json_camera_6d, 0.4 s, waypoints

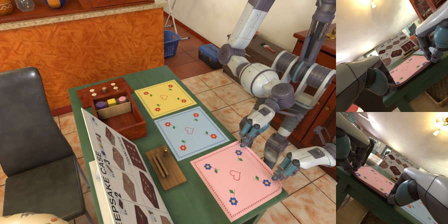R 311 124 860, -42 83 37, -72 -5 -70, 0, tips 21 51 155, 25 67 156, 9 56 79. L 387 228 743, -48 74 47, 82 19 54, 0, tips 21 -49 154, 25 -65 155, 9 -56 78. Base. Camera 695, 0 -74 -67
{"right": {"position": [0.311, 0.124, 0.860], "rotation": [0.562, 0.553, -0.615, -0.715, -0.049, -0.697], "gripper": 0.000, "thumb": [0.021, 0.051, 0.155], "index": [0.025, 0.067, 0.156], "middle": [0.009, 0.056, 0.079]}, "left": {"position": [0.387, 0.228, 0.743], "rotation": [-0.307, -0.643, 0.701, 0.823, 0.191, 0.535], "gripper": 0.000, "thumb": [0.021, -0.049, 0.154], "index": [0.025, -0.065, 0.155], "middle": [0.009, -0.056, 0.078]}, "base": [0.000, 0.000, 0.000]}

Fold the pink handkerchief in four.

{"right": {"position": [0.311, 0.124, 0.860], "rotation": [0.561, 0.553, -0.615, -0.716, -0.049, -0.697], "gripper": 0.000, "thumb": [0.022, 0.065, 0.150], "index": [0.027, 0.054, 0.152], "middle": [0.009, 0.055, 0.079]}, "left": {"position": [0.387, 0.228, 0.743], "rotation": [-0.307, -0.643, 0.701, 0.823, 0.191, 0.535], "gripper": 0.000, "thumb": [0.022, -0.061, 0.150], "index": [0.027, -0.054, 0.152], "middle": [0.009, -0.055, 0.079]}, "base": [0.000, 0.000, 0.000]}
